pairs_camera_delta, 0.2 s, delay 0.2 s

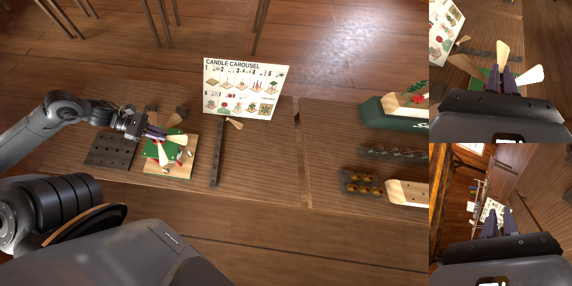R 613 138 366, -9 -77 63, 52 50 69, 17. L -203 -30 566, 81 32 50, -14 92 -35, 11. Base. Head 35 69. Camera 773, 0 -36 -93

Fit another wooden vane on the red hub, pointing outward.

R: position x=+0 y=+0 z=+0 | L: position x=+0 y=+0 z=+0 rotation rx=+0.0 ry=-0.1 rz=+0.0 grip=+15 | base forward=+0 left=+0 turn_left=+0.0 | head pan=-0.1 tilt=+0.0
